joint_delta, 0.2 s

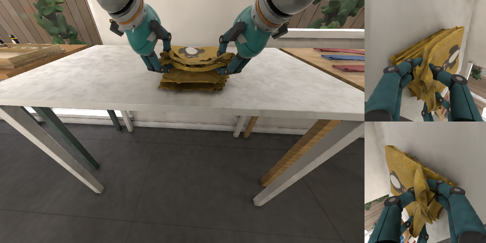R joints 98 60 -91 117 -146 54 81, 569 -86 66, 64 25 -72, -67 -28 -69, 3, tips 0 -11 144, 12 9 146, -12 9 145. L joints 89 57 -79 116 -146 59 73, 570 69 69, 65 -27 -71, 65 -29 70, 4, tips 0 10 143, 12 -11 145, -12 -11 145. Torso joints 425. Base. Head 3 42. Camera 185 5 184, 74 4 -67, 5 -100 0

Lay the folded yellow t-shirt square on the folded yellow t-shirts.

R499501501504498503502497t500522488i500483492m500485492 L500500500500500500500496t500482491i500515494m500514494 B500500500
